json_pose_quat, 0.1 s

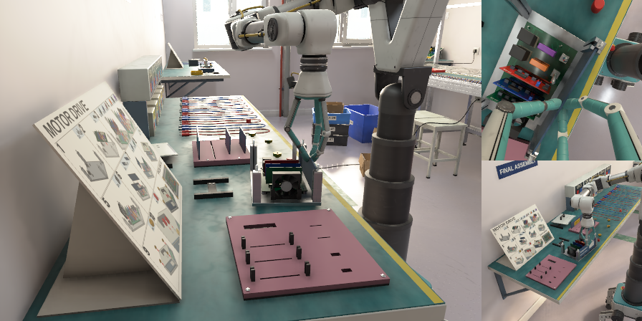R 342 131 77, -1 1 -100, -96 29 1, 0, tips 0 -6 198, 4 4 198, -3 4 198. Base. Camera 745 906 361, -27 -91 -32, -96 29 -1
{"arm": {"position": [0.342, 0.131, 0.077], "rotation": [0.000, 0.594, -0.805, -0.005], "gripper": 0.000, "thumb": [0.000, -0.006, 0.198], "index": [0.004, 0.004, 0.198], "middle": [-0.003, 0.004, 0.198]}, "base": [0.000, 0.000, 0.000]}

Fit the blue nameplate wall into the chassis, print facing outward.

{"arm": {"position": [0.342, 0.131, 0.074], "gripper": 0.051, "thumb": [0.000, 0.020, 0.186], "index": [-0.028, -0.016, 0.179], "middle": [0.029, -0.017, 0.179]}}
